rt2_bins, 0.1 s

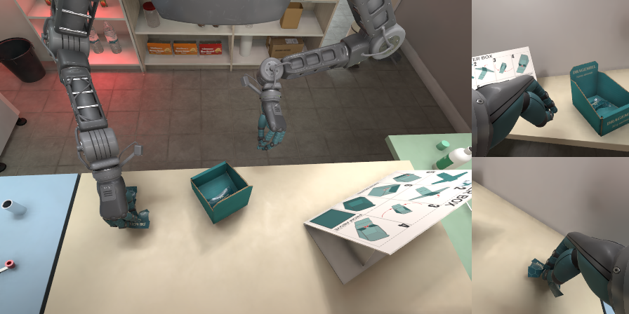R 436 -265 62, 15 12 -98, 99 4 15, 2, tips 16 32 125, 21 48 125, 4 50 127, -13 47 122. L 248 114 114, 40 -30 -87, -88 -39 -27, 0, tips 11 -43 121, 21 -49 125, 3 -52 126, -13 -51 121. Camera 660 -44 745, -51 10 -86, 9 99 7

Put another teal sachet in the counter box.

0 127 130 132 128 125 128 255 128 128 128 128 128 128 128 128 128 128 128 128 128 128 128 128 128 128 255 128 128 128 128 128 128 128 128 128 128 128 128
